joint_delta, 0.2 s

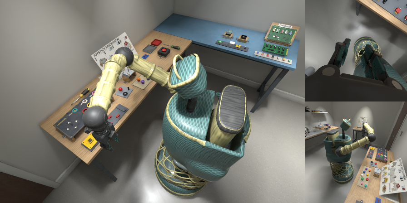R joints 121 -6 107 98 123 96 -68, 363 322 271, 0 1 -100, -1 -100 -1, 43. Torso joints 401. Base. Camera 28 513 980, 27 -55 -79, -93 -37 -5

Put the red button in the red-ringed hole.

R483564497566503502507500 B500500500
